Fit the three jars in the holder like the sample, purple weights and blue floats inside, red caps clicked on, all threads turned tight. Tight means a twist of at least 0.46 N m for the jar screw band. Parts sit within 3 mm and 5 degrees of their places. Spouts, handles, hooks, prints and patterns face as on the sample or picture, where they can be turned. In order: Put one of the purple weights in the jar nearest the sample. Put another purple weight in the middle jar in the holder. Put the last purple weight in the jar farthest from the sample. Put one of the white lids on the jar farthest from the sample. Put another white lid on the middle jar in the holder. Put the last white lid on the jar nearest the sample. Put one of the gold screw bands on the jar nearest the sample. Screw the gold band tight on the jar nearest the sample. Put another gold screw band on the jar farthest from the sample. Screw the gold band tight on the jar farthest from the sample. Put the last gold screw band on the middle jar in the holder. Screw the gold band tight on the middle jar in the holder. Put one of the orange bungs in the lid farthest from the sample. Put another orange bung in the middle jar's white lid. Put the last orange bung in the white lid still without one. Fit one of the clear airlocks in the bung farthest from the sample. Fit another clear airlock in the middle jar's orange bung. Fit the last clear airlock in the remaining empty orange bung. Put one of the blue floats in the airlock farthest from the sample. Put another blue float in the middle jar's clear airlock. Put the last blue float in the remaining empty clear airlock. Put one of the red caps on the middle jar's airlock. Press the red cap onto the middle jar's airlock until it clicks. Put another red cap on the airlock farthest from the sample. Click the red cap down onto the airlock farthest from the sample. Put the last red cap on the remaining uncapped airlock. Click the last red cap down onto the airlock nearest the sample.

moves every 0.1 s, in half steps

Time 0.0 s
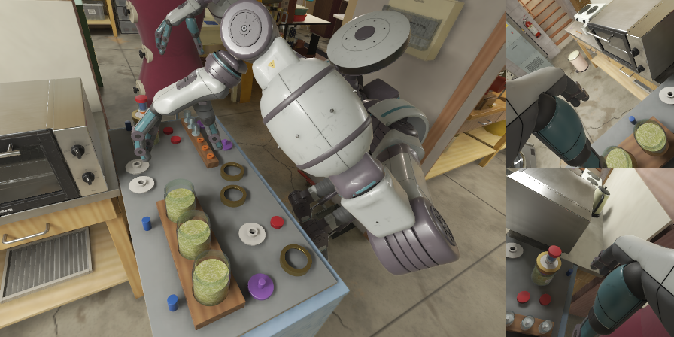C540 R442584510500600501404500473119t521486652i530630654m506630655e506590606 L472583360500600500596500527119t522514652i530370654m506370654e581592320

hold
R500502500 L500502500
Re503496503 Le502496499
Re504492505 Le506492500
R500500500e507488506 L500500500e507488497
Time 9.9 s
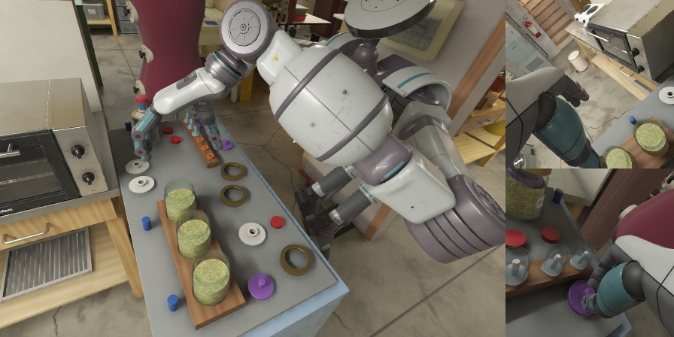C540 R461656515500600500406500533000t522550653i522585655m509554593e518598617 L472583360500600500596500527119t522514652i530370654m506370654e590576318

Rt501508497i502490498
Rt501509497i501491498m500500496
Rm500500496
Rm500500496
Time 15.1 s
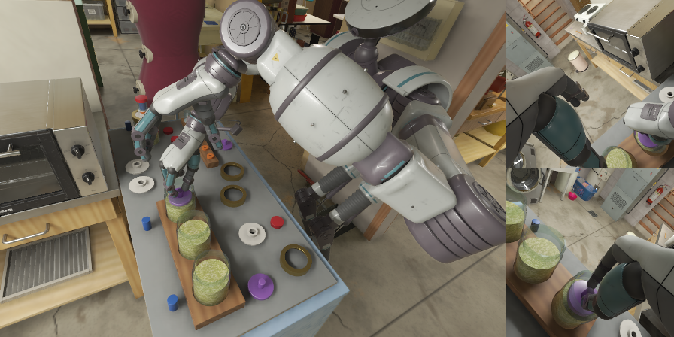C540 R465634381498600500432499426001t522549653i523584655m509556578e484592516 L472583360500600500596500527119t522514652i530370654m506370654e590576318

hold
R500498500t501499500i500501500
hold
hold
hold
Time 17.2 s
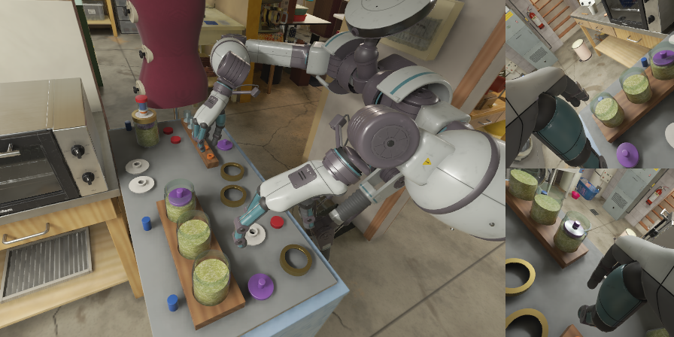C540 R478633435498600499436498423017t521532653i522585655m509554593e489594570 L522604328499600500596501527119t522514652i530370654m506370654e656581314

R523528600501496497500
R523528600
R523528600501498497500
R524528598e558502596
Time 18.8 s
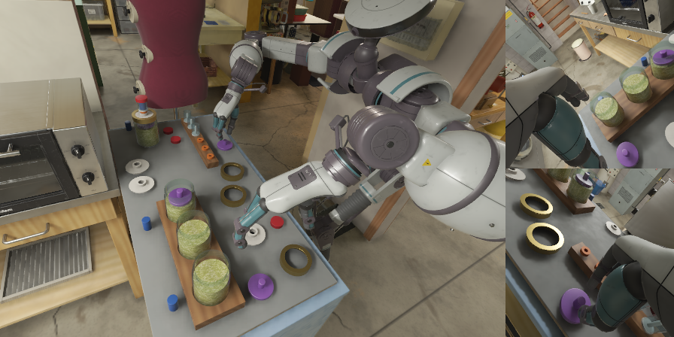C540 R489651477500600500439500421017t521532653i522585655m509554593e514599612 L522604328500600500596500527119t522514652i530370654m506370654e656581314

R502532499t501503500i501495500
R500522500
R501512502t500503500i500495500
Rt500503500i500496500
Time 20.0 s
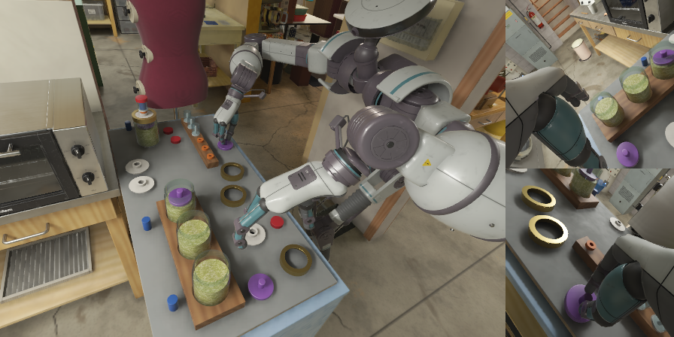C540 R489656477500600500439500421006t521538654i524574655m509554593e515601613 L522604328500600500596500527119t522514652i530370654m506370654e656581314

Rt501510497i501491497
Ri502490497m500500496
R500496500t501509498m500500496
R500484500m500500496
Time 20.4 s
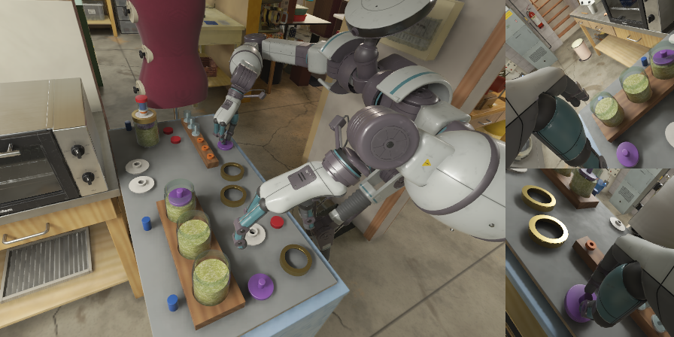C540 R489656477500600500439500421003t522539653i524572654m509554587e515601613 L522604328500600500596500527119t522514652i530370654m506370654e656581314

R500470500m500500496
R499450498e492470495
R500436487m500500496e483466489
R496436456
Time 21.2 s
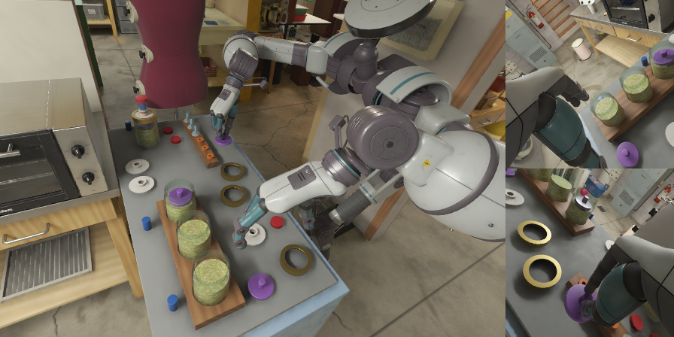C540 R487637456501600501440501420004t522539653i525572654m509554580e499595592 L522604328500600500596500527119t522514652i530370654m506370654e656581314

R492468394498498501500e446486392
R490468395e454482395
R490468395e460482393
R492470394
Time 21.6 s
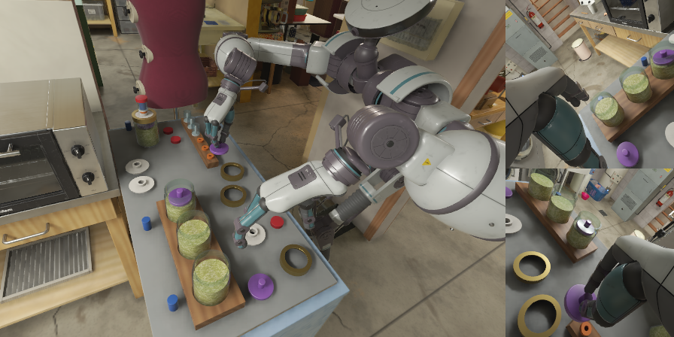C540 R485630433501600501440501420004t522539653i525572654m509556579e488591568 L522604328500600500596500527119t522514652i530370654m506370654e656581314

R491468392
R490468393498498501500
R490468395
R491470397
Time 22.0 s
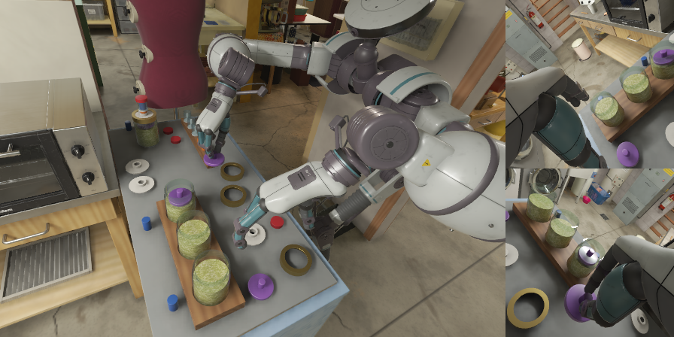C540 R483624410501600501441501419004t522539653i525572654m509556579e483588544 L522604328500600500596500527119t522514652i530370654m506370654e656581314

R492470394499498503500
R491474392
R490482393
R490490393498498501500
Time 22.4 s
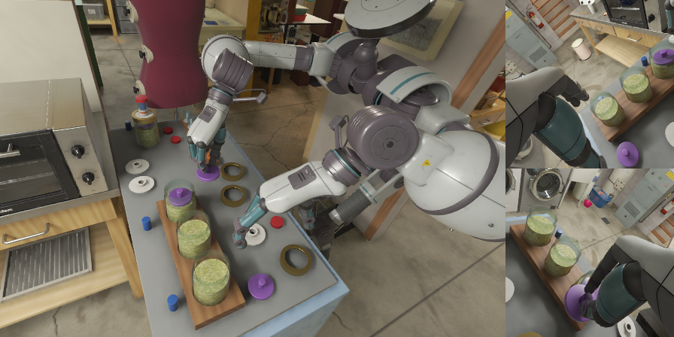C540 R481619390501600501442501419004t522539653i525572654m509556579e483583521 L522604328500600500596500527119t522514652i530370654m506370654e656581314

R489496391
R490500393
R490500399
R491502414
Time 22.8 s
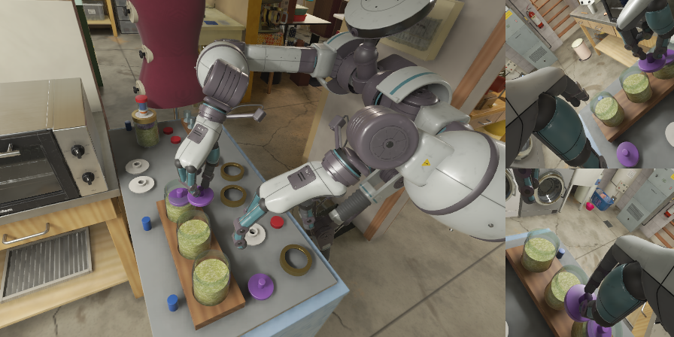C540 R479618364501600501443502418004t522539653i525572654m509556579e488581498 L522604328500600500596500527119t522514652i530370654m506370654e656581314

R494504432499498503500
R495508453t502510498i501491498e516486458
R493508471e510474475
R495504487e503480492
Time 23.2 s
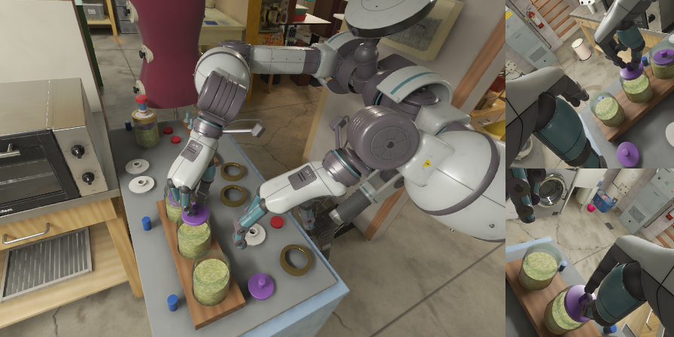C540 R478619352500600502443502418004t522540653i525573655m509556578e492578487 L522604328500600500596500527119t522514652i530370654m506370654e656581314

Re500494504
hold
R498500501
R498504501
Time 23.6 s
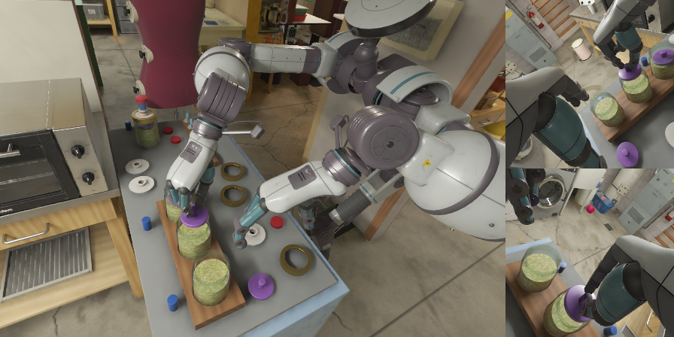C540 R478619351500600501443501418004t522540653i524573655m509556578e492577488 L522604328500600500596500527119t522514652i530370654m506370654e656581314

R496512501496500501500e496488512
R493522503493500505500e494480517
R495534504e494500513
R499544503e497516508
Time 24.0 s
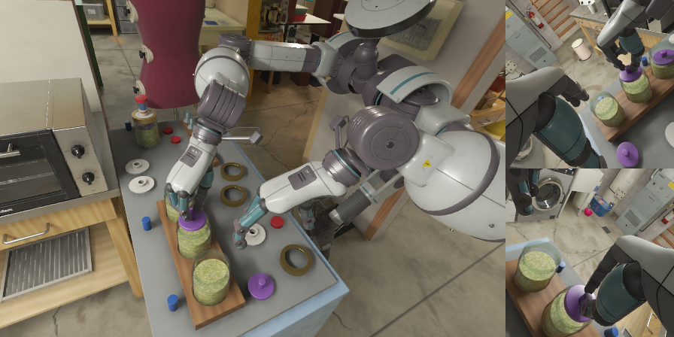C540 R476623352498600498443497418004t522540653i524573655m509556578e491575490 L522604328500600500596500527119t522514652i530370654m506370654e656581314

R498548501e497526503
R499542498e499522503
R500536500
R500520500t501507498i501493498
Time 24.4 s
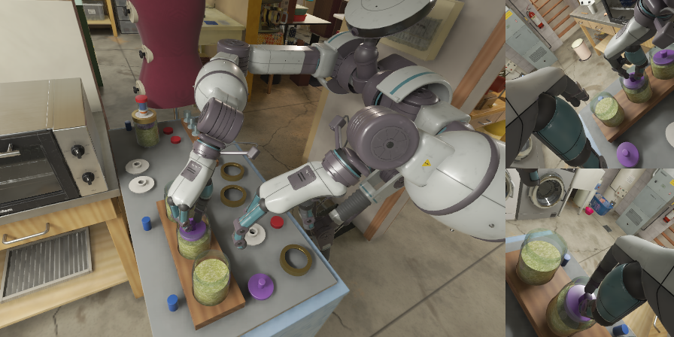C540 R476633352498600498443497418004t522540653i524573655m509556578e491580490 L522604328499600500596500527119t522514652i530370654m506370654e656581314

Rt500502499i500497499
Rt500499500i500501500
hold
Ri500501500
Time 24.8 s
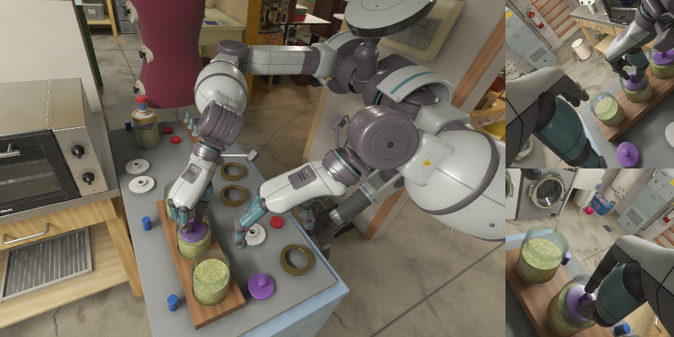C540 R476634352498600498443497418006t522538653i524574655m509556578e491581490 L522604328500600500596500527119t522514652i530370654m506370654e656581314

Rt500499500i500501500
Rt500497500i499503500
Rt500495500i499505500
Rt500497500
Ri500505500
L502500499
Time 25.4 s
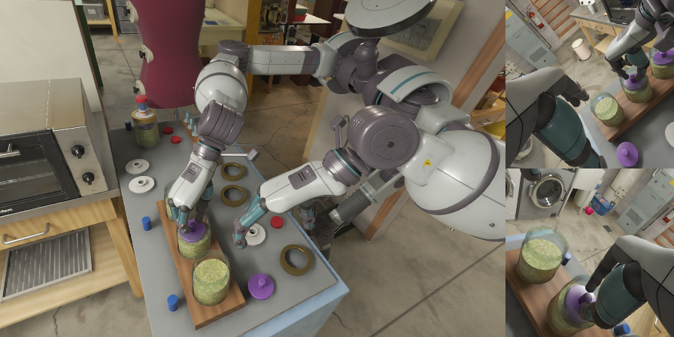C540 R476634352498600498443497418010t522536653i524577655m509556578e491581490 L522604328500600500596500527119t522514652i530370654m506370654e656581314

R500498500i500504500 L516500498
R500490500 L535500495
R502474499t500498500i499505500 L552500491e554498512
R505460496i500503501 L565498491
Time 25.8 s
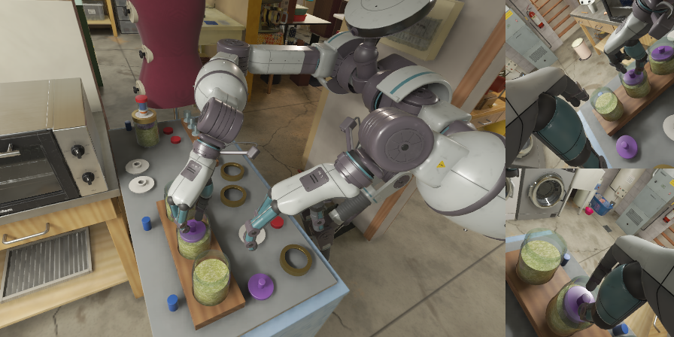C540 R476632352498600498443497418013t522535653i524581655m509556578e491579491 L529604327500600500596500527119t522514652i530370654m506370654e663580315

R517454489500496500500t500501500i500501500m500499505 L579496489
R536456482500490500500t500498500i499503500m500500507 L587498487
R562472470502482499500t500497500m500500507 L589498488
R581490459502478499500m500500507 L589496488e586500542
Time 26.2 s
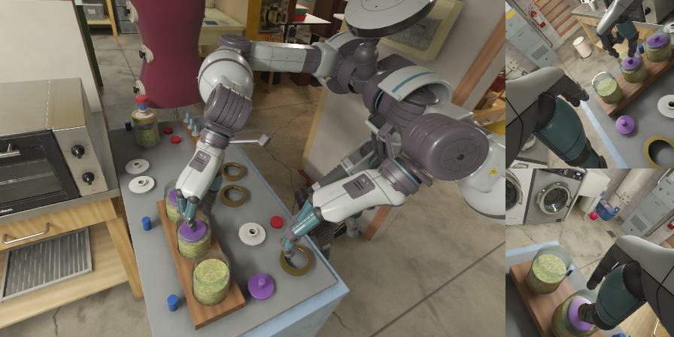C540 R484623348498600498449497414016t522533653i523584655m509555585e492575487 L547603325499600500596501527119t522514652i530370654m506370654e683578323

R589502454502476499500t500498500m500501504 L581498487e578504541
R589506454502476499500m500500503 L568502487e568504539
R584518456501476497500m499500503 L555506492e551504532
R579536460501478497500 L540508493501500497500e537500525
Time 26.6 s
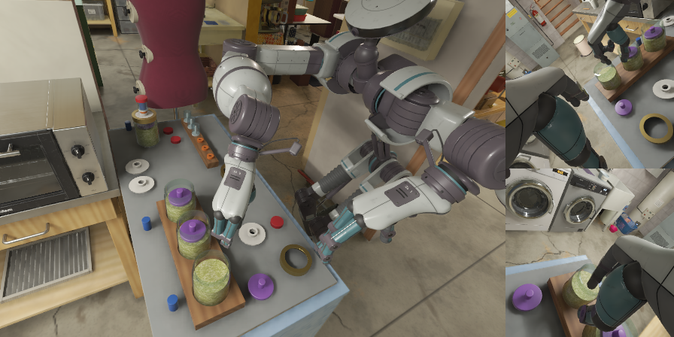C540 R501624339499600499464499407018t522532653i523585655m509555589e497576478 L561603323499600500596501527119t522514652i530370654m506370654e698579331

R569556463501480497500 L520506497e522502513
R559568469502482499500m500499502 Le505502502
R548570473500486500500
R541560478500490500500
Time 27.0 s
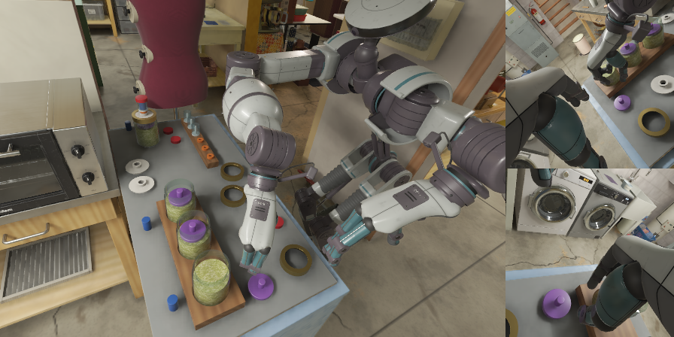C540 R517638331500600500479500402018t521531653i523585655m508554592e501584470 L565604322500600500596500527119t522514652i530370654m506370654e700580333

R531554486500492500500
R522538490499494498500
R511522496499496498500
hold
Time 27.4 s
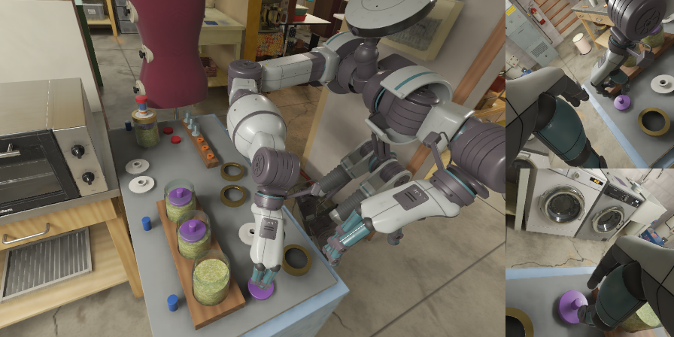C540 R522647329500600501483501401018t521531653i523585655m508554593e503589467 L565604322500600500596500527119t522514652i530370654m506370654e700580333

hold
R498500501
R500502500
R500514500
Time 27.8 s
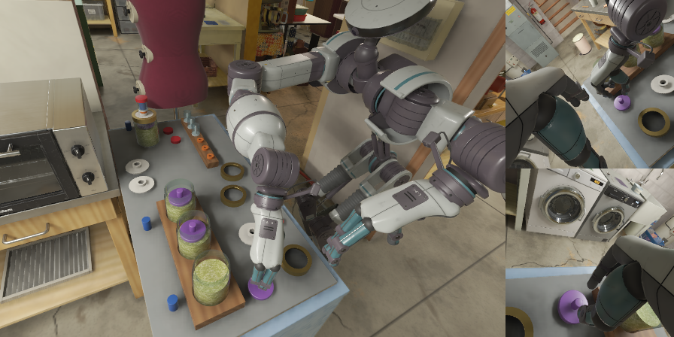C540 R522647329500600500483500401018t521531653i523585655m508554593e502589467 L565604322500600500596500527119t522514652i530370654m506370654e700580333

R498526501501500502500
R498534501
R500534500t500501500i500498500
R500530500t500504500i501495500
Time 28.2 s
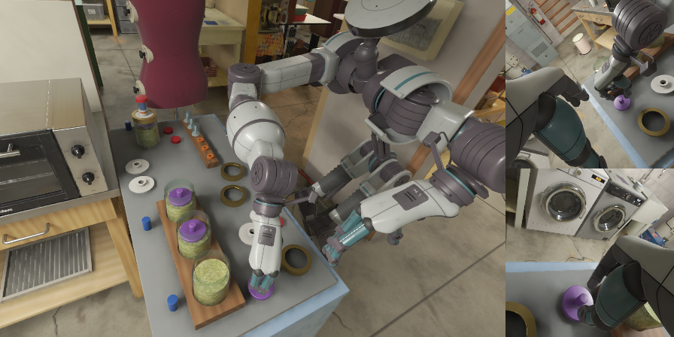C540 R521653329500600501483501401018t521532653i523585655m508554593e503592467 L565604322500600500596500527119t522514652i530370654m506370654e700580333

R499522498
R500512500t500504500i501495500
Rt500503500i500495500
Rt500503500i500495500
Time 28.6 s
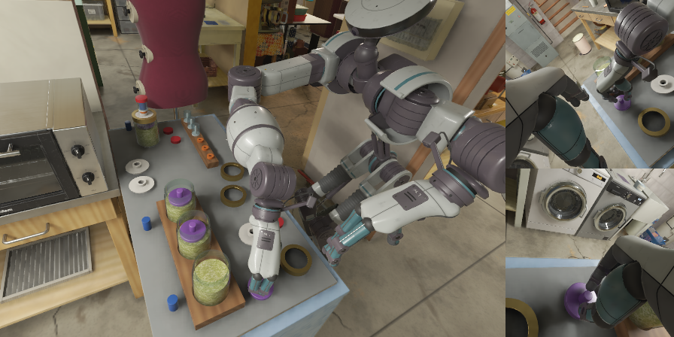C540 R521656329500600501483501401010t522536653i524579655m508554593e503594467 L565604322500600500596500527119t522514652i530370654m506370654e700580333

Rt499503500i500495500
Rt500504500i501495500
Rt500504500i501494500
Rt500499500i500498500
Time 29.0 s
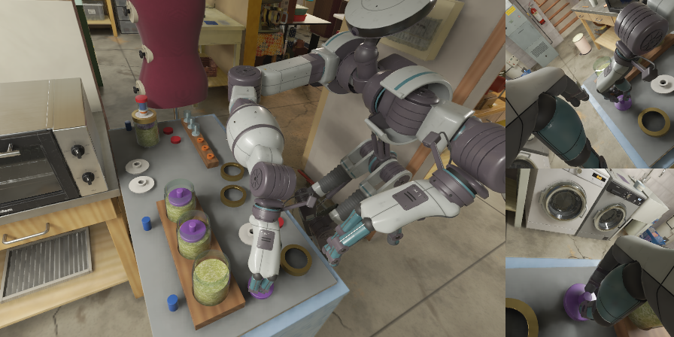C540 R521656329500600501483500401005t521539653i524574656m508554593e503594467 L565604322500600500596500527119t522514652i530370654m506370654e700580333

Rt500503499i500495498m500500499
Rt501508498i501492497m500500496
Rt501511497i501490497
Rt501511497m500500496
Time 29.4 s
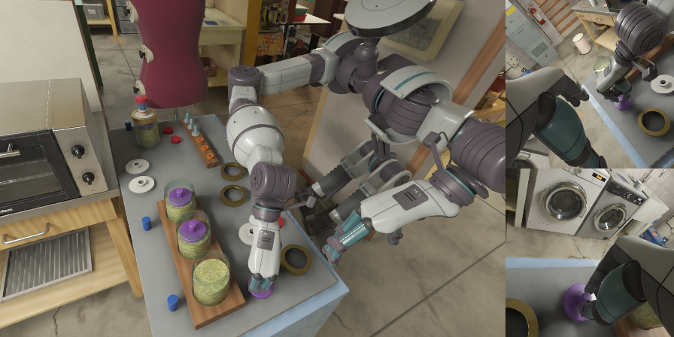C540 R521656329500600501483501401004t521539653i524572655m508554590e503594467 L565604322500600500596500527119t522514652i530370654m506370654e700580333

Rt501511497i502490497m500500496
R500498500m500500496
R500486500m500500496
R500472500m500500496
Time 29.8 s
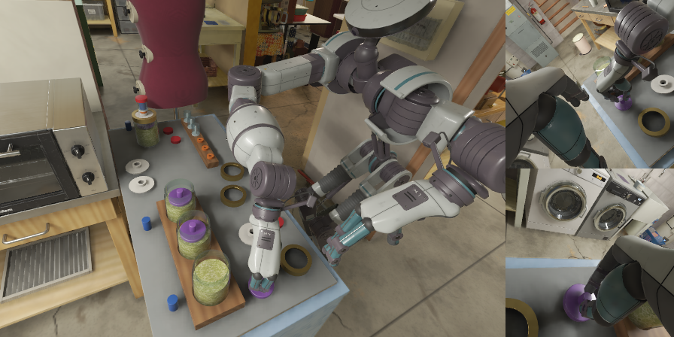C540 R521656329500600501483501401003t521540653i525572655m508554585e503593467 L565604322500600500596500527119t522514652i530370654m506370654e700580333

R500454500
R497440499m500500496
R491424499500502500500
R484414497500506500500
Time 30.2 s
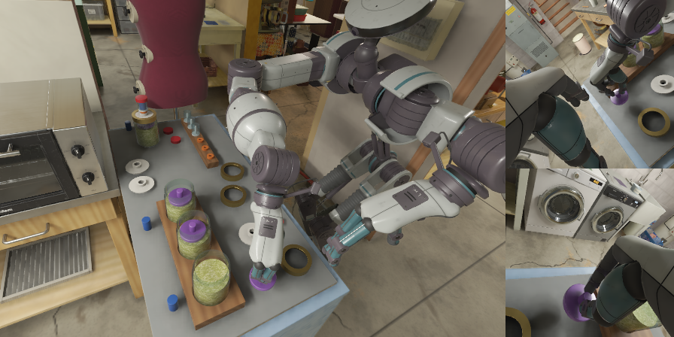C540 R521643329500600500483500401003t521540653i525572655m508554580e502587467 L565604322500600500596500527119t522514652i530370654m506370654e700580333

R477404496500508500500m500501498
R471404496500510500500
R457416493500512500500e507428497
R443432490500518500500e512432491
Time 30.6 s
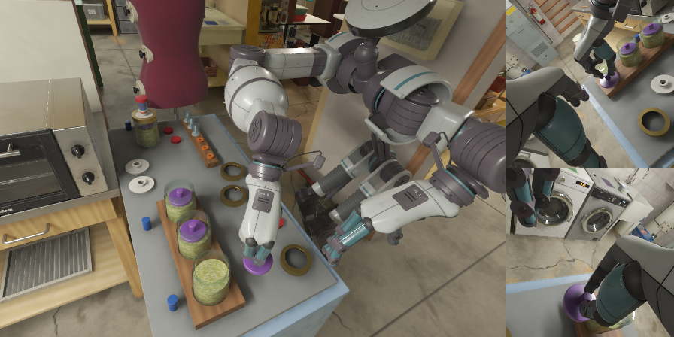C540 R514623328500600500475500403004t521540653i525572655m508555578e503574467 L565604322500600500596500527119t522514652i530370654m506370654e700580333

R427458487500522500500e512462491
R420486485500524500500
R424500486500522500500
R438504489501520502500 L500502500
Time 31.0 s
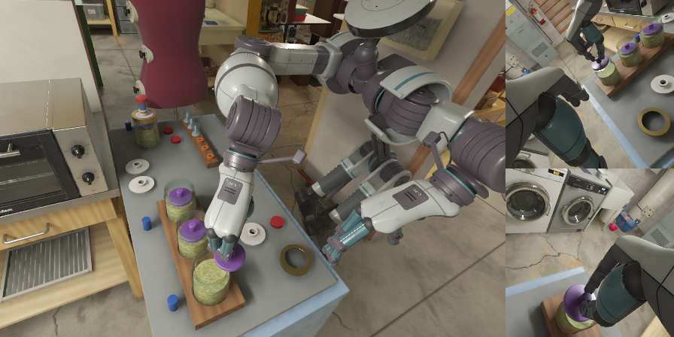C540 R498618325501600501460501409004t521540653i525572655m508555578e506569464 L565604322500600500596500527119t522514652i530370654m506370654e700580333

R457506493499514503500
R473508495499508503500
R487506499
hold
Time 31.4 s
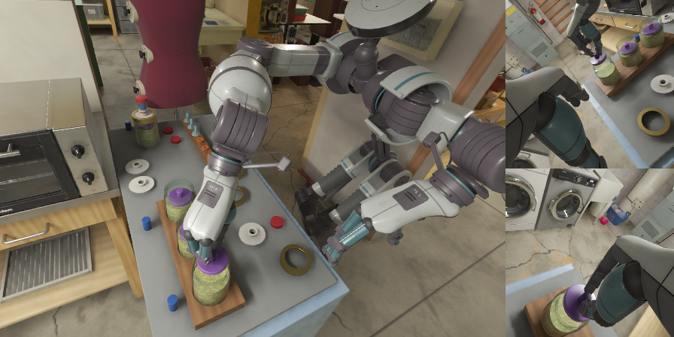C540 R491619324500600501453500412004t521540653i525572655m508555578e507569462 L565604322500600500596500527119t522514652i530370654m506370654e700580333

R500500500
Rt503511498
R500502500
R501512502498502501500
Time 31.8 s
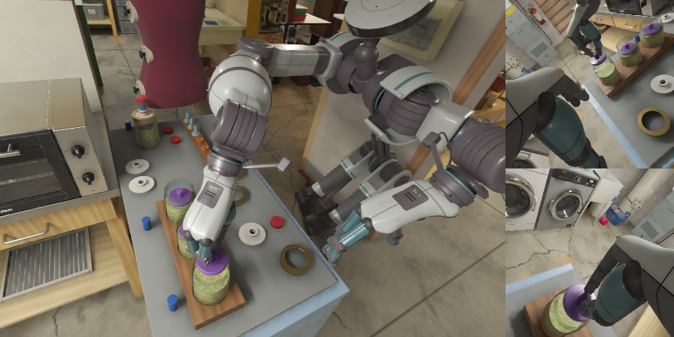C540 R491619324499600500453500412004t522540653i525572655m508555578e507570462 L565604322500600500596500527119t522514652i530370654m506370654e700580333

R499524503496500501500
R499536503
R500544500
R500546500
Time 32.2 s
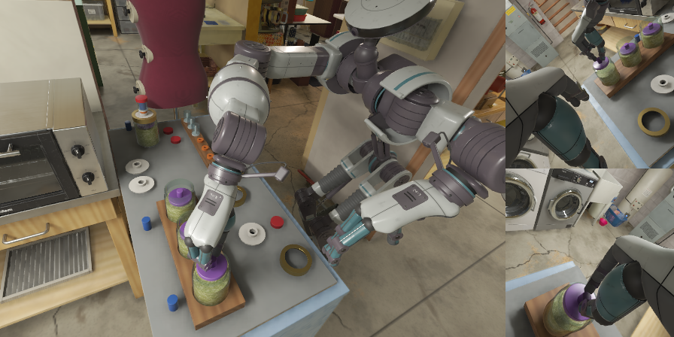C540 R490627324499600499453498412004t522540653i525573655m508555578e506573463 L565604322500600500596500527119t522514652i530370654m506370654e700580333

R500542500
R500530500
R500522500t501508498i501493498
Rt500503499i500497499
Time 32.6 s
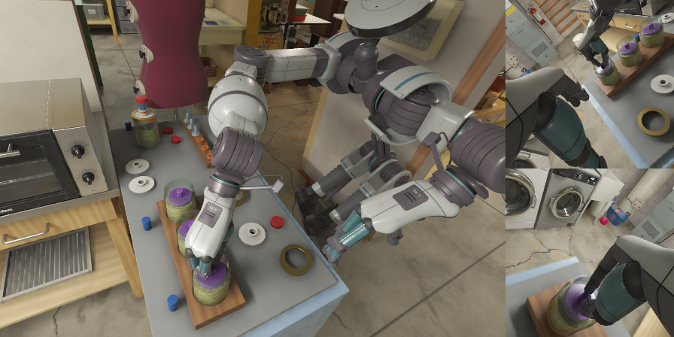C540 R490633324499600499453498412004t522540653i525573655m508555578e505577463 L565604322500600500596500527119t522514652i530370654m506370654e700580333

Rt500499500i500501500
hold
Rt500499500
Rt500499500i500501500
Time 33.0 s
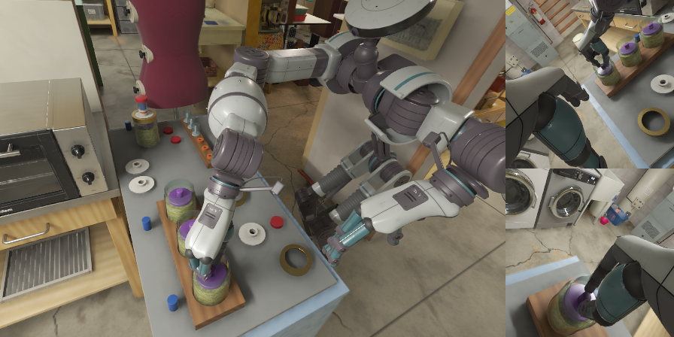C540 R490634324499600499453498412006t522538654i524575655m508555578e505577463 L565604322500600500596500527119t522514652i530370654m506370654e700580333

Rt500497500i499503500
Rt500496500i499506500m500499503
Rt500498500m500500505
Ri499505500m500497507
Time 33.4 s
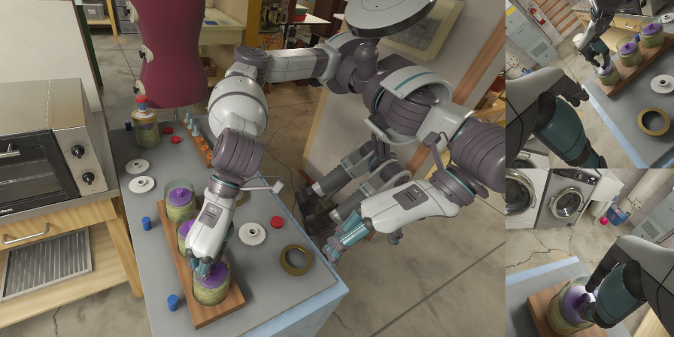C540 R490634324499600499453498412010t522535654i524577655m509555581e505577463 L565604322500600500596500527119t522514652i530370654m506370654e700580333

R500500500t499501500i499504500m500499508
R499496498i499504500m500500506
R499486498i499504500m500501505
R500476500i499504500
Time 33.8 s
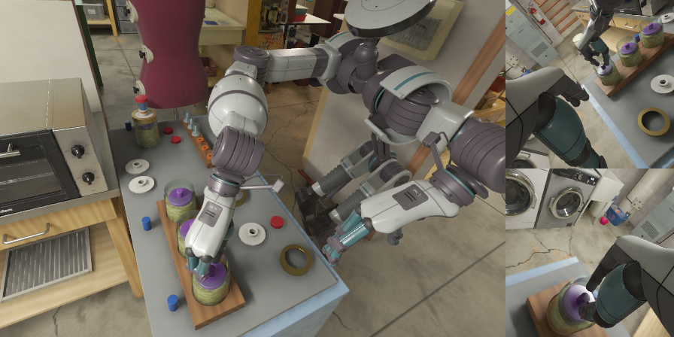C540 R490632324499600499453498412011t521536654i523580655m509554589e505576463 L565604322500600500596500527119t522514652i530370654m506370654e700580333

R500470500m500500503
R500468500i500499500m500501503
R500474500
R500486500i500498501
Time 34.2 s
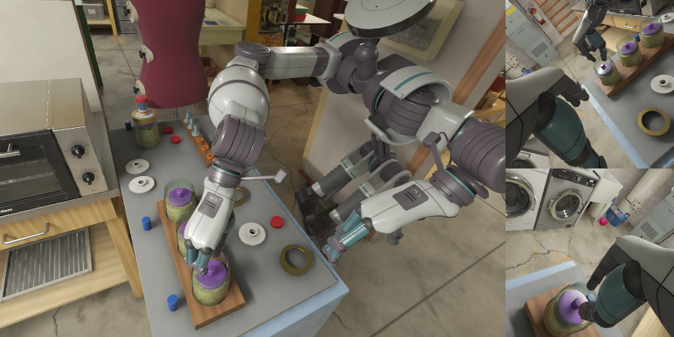C540 R490627324499600499453498412011t521536654i523582655m509554592e506573463 L565604322500600500596500527119t522514652i530370654m506370654e700580333

Ri500498500
hold
hold
Rt500499500i500503501
Rt500488502i499515503
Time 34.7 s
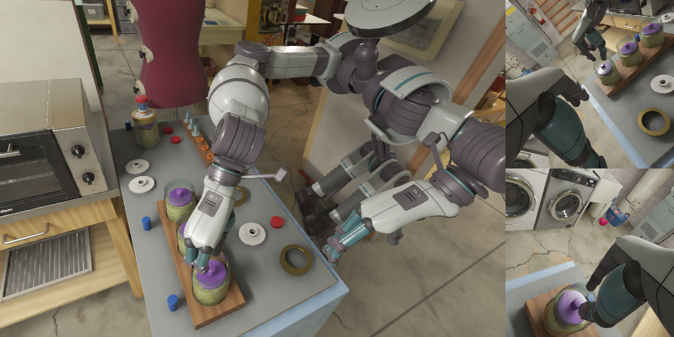C540 R490626324499600499453498412011t521536654i523580655m509555593e506573463 L565604322500600500596500527119t522514652i530370654m506370654e700580333

Rt500471502i498532502
Rt501460500i499538499
Rt501463496i500533495
Rt500476496i500519496
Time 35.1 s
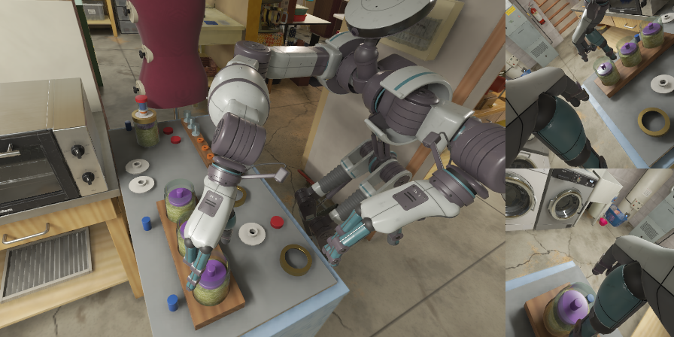C540 R490626324499600499453498412075t522494654i522623655m509555593e506573463 L565604322500600500596500527119t522514652i530370654m506370654e700580333

Ri500509497
hold
hold
hold
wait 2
